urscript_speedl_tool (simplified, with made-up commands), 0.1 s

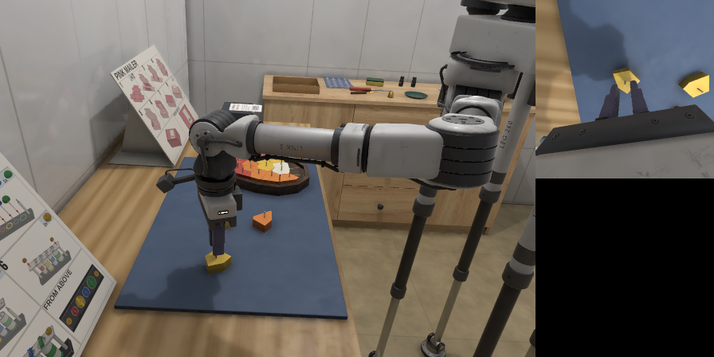R -73 467 605, 0 100 1, -32 -1 95, 20. Base. Camera 531, 2 47 88, 100 -5 0

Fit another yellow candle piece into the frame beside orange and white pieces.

speedl(in_tool([0.001, -0.002, 0.032, 0.00, 0.00, 0.00]), a=5)
rq_move(208)
set_base([0.000, 0.000, 0.00])
